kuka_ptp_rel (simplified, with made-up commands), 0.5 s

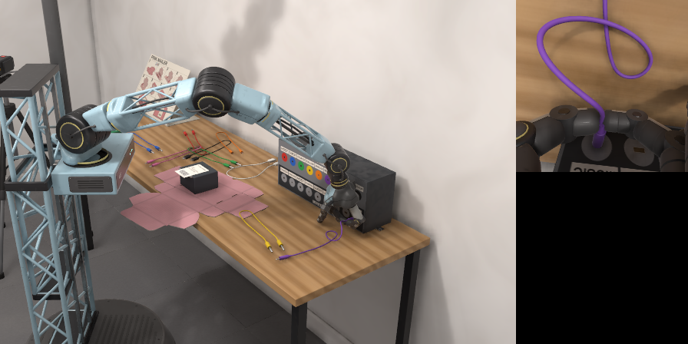R joints 22 65 31 71 -28 38 -121, 943 -40 34, 22 15 -96, -65 76 -3, 0, tips 0 -12 155, 30 104 173, 0 7 157, -30 104 173. Torso joints 537. Base. Camera 615 -1928 1112, 1 91 -42, 100 -1 0

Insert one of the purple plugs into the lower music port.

PTP_REL {A1 0.16, A2 -0.12, A3 -0.16, A4 0.50, A5 -0.12, A6 -0.10, A7 -0.03}
GRIP(0.1)
SET_base({forward 0.3, left 0.0, turn_left 0.11})
